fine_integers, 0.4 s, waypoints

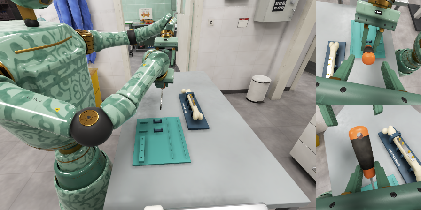R 477 157 1033, 0 70 -71, 100 -1 0, 27. L 478 228 1108, 0 -66 -75, -100 1 0, 60. Base. Camera 572 -495 1345, -15 82 -54, 99 16 -3
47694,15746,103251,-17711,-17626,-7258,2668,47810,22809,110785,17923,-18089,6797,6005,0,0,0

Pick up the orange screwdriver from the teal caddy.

47743,15775,103207,-17710,-17620,-7249,0,47729,22070,109869,17945,-18013,6812,6005,3,-11,3
